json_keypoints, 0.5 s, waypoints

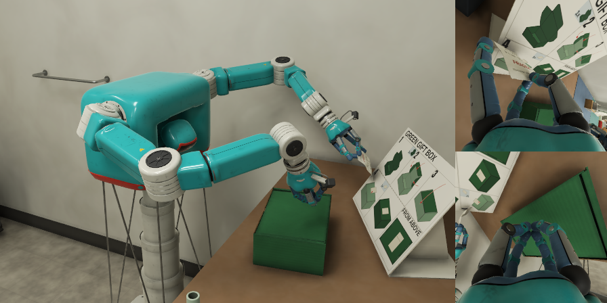R 597 -112 1022, 20 47 -86, -89 -29 -36, 5, tips 0 -9 123, 9 0 123, 0 9 123, -10 0 123. L 639 230 1034, 75 -18 -64, 65 6 75, 0, tips 0 5 123, 76 0 122, 0 -4 122, -76 0 122. Base. Camera 848 -1068 1524, -43 83 -36, 89 46 0
{"right": {"points": [572.9, -168.0, 1124.9, 608.1, -108.7, 1026.0, 586.2, -115.7, 1017.0], "thumb": [0.0, -9.0, 123.5], "index": [9.2, 0.0, 123.3], "middle": [0.0, 9.1, 123.3], "ring": [-9.5, 0.0, 123.1]}, "left": {"points": [548.7, 252.3, 1110.3, 645.2, 230.8, 1041.6, 632.1, 229.6, 1026.5], "thumb": [0.0, 4.6, 122.6], "index": [75.9, 0.0, 122.2], "middle": [0.0, -4.5, 122.5], "ring": [-76.0, 0.0, 121.8]}, "base": [0.0, 0.0, 0.000]}

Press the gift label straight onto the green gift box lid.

{"right": {"points": [573.2, -168.1, 1124.7, 608.3, -108.7, 1025.7, 586.5, -115.7, 1016.8], "thumb": [0.0, -8.7, 123.4], "index": [8.7, 0.0, 123.1], "middle": [0.0, 8.7, 123.2], "ring": [-9.6, 0.0, 123.2]}, "left": {"points": [507.4, 135.6, 1109.1, 604.5, 119.0, 1039.8, 591.4, 117.4, 1024.8], "thumb": [0.0, -7.5, 114.8], "index": [75.5, 0.0, 121.5], "middle": [0.0, 13.4, 110.5], "ring": [-75.7, 0.0, 121.9]}}
